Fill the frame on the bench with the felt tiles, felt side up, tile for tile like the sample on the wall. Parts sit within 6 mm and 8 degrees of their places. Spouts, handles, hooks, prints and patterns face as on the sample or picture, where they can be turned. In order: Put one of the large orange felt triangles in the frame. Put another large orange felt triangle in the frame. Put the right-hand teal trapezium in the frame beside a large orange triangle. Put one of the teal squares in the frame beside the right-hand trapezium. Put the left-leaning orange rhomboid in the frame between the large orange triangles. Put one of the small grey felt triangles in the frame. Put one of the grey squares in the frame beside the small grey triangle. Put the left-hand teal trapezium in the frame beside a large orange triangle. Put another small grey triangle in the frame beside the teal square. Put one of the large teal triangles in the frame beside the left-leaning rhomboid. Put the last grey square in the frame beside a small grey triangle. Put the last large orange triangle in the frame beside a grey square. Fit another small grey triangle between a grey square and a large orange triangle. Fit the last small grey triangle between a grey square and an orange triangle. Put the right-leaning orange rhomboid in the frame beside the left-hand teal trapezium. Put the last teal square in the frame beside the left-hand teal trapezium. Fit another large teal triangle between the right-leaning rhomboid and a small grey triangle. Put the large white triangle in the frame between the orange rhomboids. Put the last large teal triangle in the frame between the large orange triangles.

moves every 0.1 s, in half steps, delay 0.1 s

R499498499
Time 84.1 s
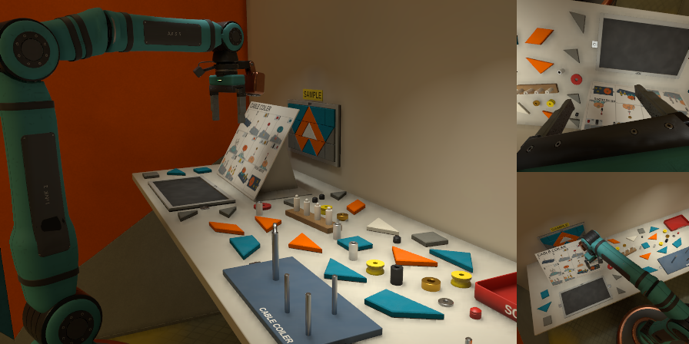C513 R478541592500600500433500574110

E503508
E510525
E516539
E516539
hold
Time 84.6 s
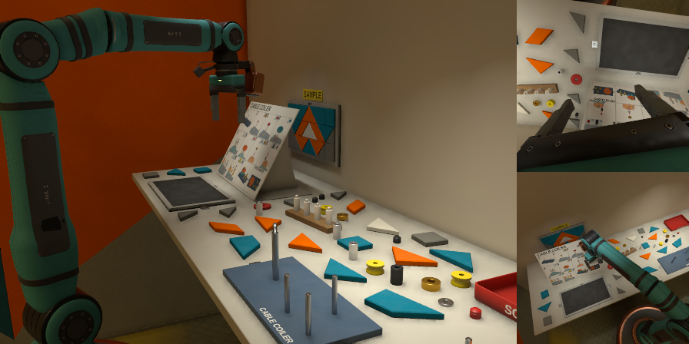C513 R478541592500600500433500574110

hold
hold
hold
hold
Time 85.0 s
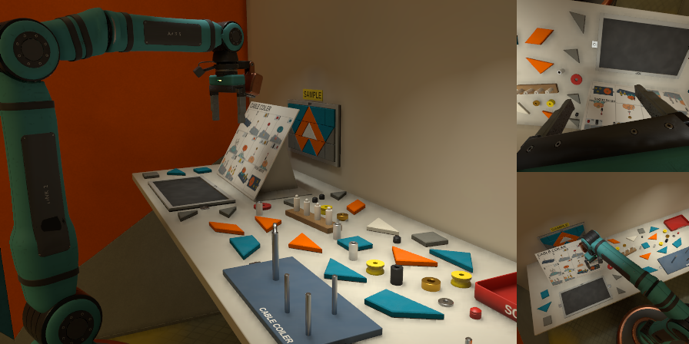C513 R478541592500600500433500574110

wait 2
R505498486500492500500
R514500467500484500500
R528506436500468500500
R540520413500454500460
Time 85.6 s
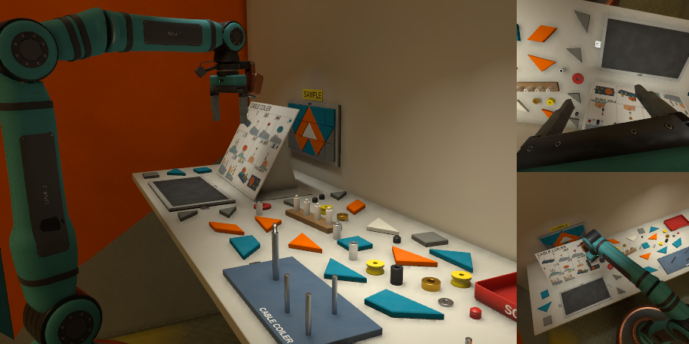C513 R479541589500600500429500570110

R546542400500446500460
R548562397500446500464
R547576401500446500500
R546584403499448498500
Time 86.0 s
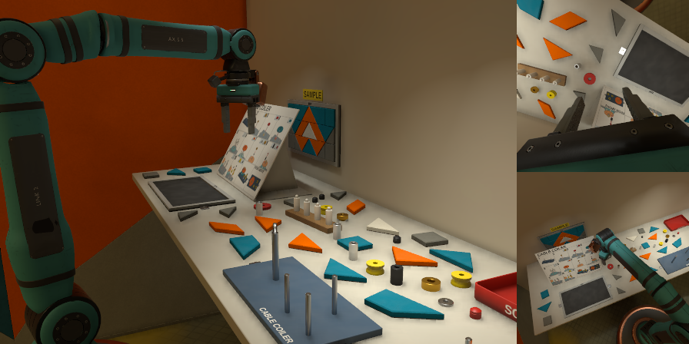C513 R487549572499600500411499546064

R544586405499448498500
R543588403499448498500
R544586404499448498500
R544586403500448498500
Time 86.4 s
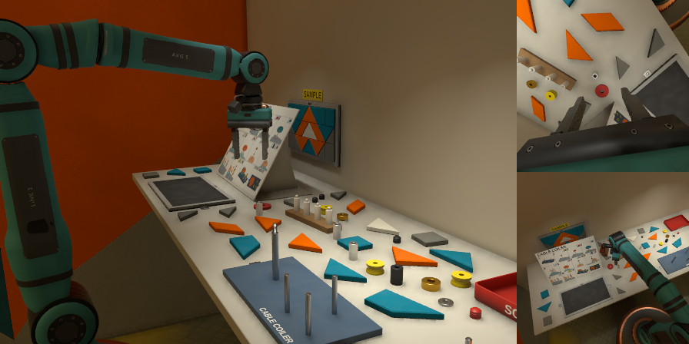C513 R495564556500600500401500516065

R543586406500450498500
R542590408500450500500
R539596419498456500500
R531598433498464500500
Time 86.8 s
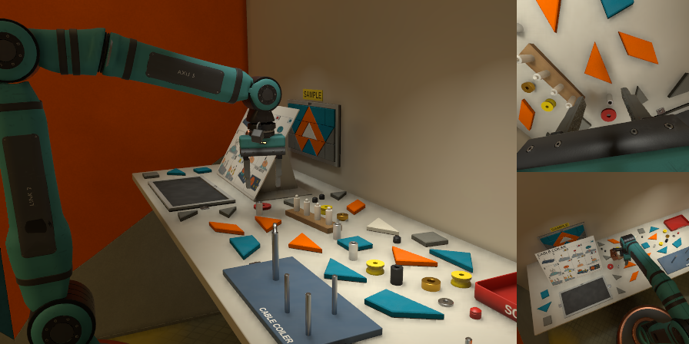C513 R503580540500600501401500486065

R520584457498478498500
R507562479500488498500
R500534492
hold
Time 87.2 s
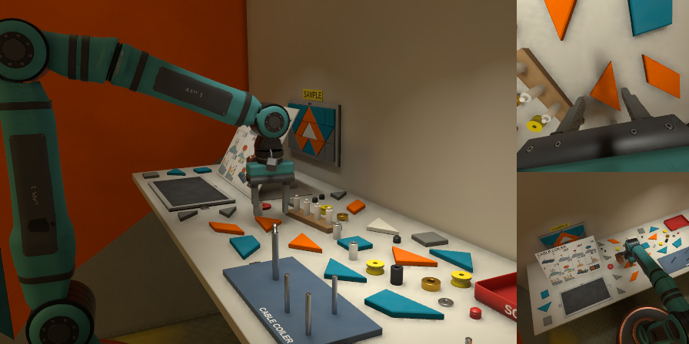C513 R507594533500600501404500472065

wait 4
R498496501
hold
hold
hold
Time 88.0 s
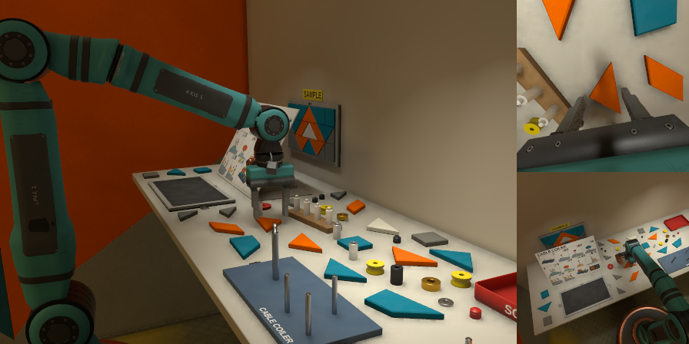C513 R507595533500600501404500472065

R498506501
R497516503500500500496
R497522503
R498520501500500500496
